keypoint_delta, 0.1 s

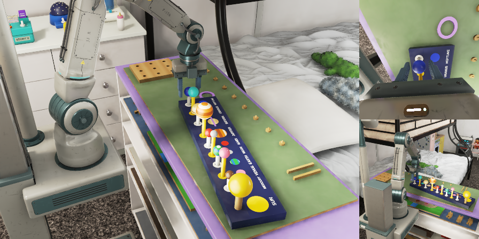R 27 669 1172, -1 100 0, 97 1 23, 50. Base. Camera 754, -1 56 83, 100 1 0

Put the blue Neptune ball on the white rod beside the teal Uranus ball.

R500497500 B500500500
